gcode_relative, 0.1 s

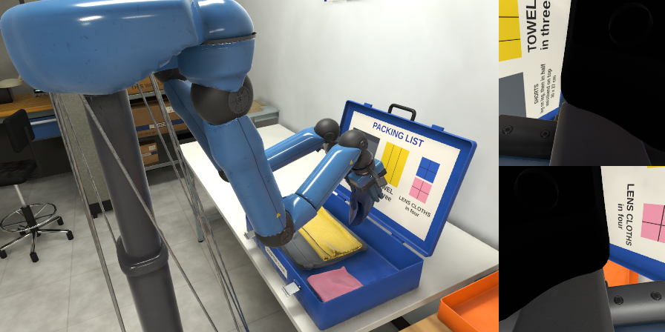R 571 -121 286, 47 1 -88, 88 0 47, 5. L 571 -5 287, 47 0 -88, -88 0 -47, 6. Base. Camera -118 -810 850, 34 84 -43, 91 -41 -7

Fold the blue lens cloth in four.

T1 G91 G1 X0.0 Y0.0 Z0.0 A0.0 B0.0 C0.0 S0.0
T2 G91 G1 X0.0 Y0.0 Z0.0 A0.0 B0.0 C0.0 S4.5
M100 (base) -2.4 -13.6 -0.3
